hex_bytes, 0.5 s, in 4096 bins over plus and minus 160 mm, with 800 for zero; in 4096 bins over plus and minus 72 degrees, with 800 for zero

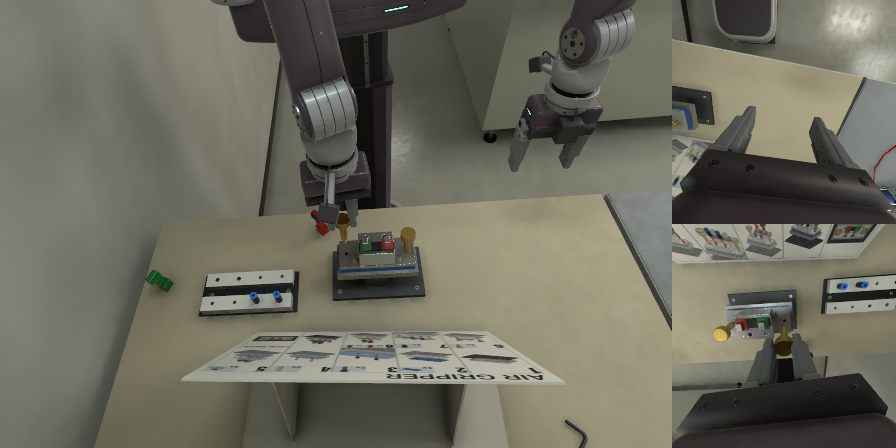R -44 520 384, 0 100 1, -99 0 -13, 25. L 302 527 488, 0 100 -1, 100 0 0, 76. Base. Camera 719, -8 81 58, 99 10 0

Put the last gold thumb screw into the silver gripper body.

805801914800800800FFF800800800800800800318800800800
